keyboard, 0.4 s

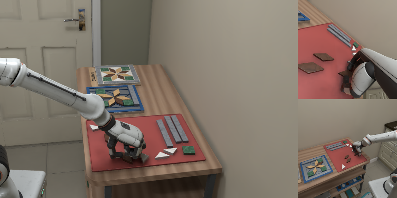R -31 882 1050, 0 100 0, 97 0 24, 12, tips 24 41 154, 25 89 156, 9 61 99, -14 57 89, -30 56 80. Base. Camera 891, 3 50 86, 100 -6 0

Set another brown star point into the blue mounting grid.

> r10 w1 x12 middle 0 0 -3 ring -1 1 -4 little -1 1 -2
